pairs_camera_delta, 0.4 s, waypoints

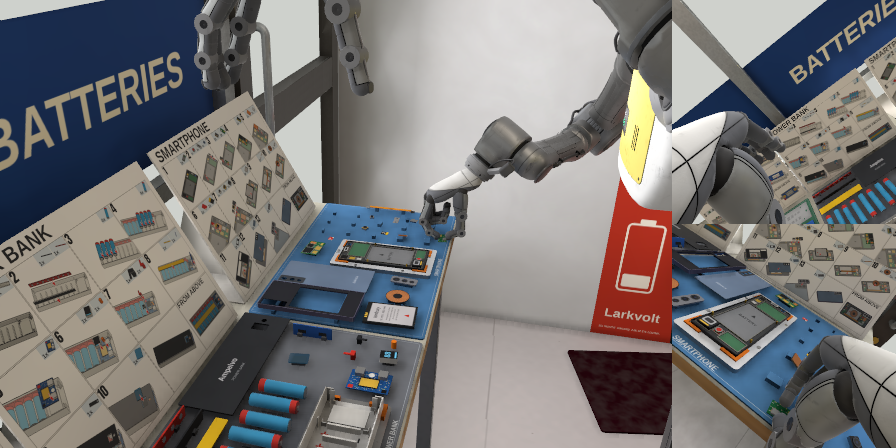R 221 28 1323, -3 96 27, -100 -5 7, 1, tips 18 38 122, 19 64 124, 7 48 74, -11 45 66. L -36 -127 540, 1 90 43, 96 11 -25, 104, tips 9 10 133, 25 -112 135, 6 -113 135, -11 -113 131. Base. Camera 1464, -1 -90 -43

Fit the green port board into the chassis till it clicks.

R: position x=+0 y=-7 z=-3 rotation rx=+0.0 ry=+0.1 rz=+0.1 grip=-1 thumb thumb_x=+0 thumb_y=+3 thumb_z=-1 index index_x=+0 index_y=-2 index_z=-1 middle middle_x=+0 middle_y=+0 middle_z=+0 ring ring_x=+0 ring_y=+0 ring_z=+0 | L: position x=+0 y=+0 z=+0 rotation rx=+0.0 ry=+0.0 rz=+0.1 | base forward=+0 left=+0 turn_left=+0.0
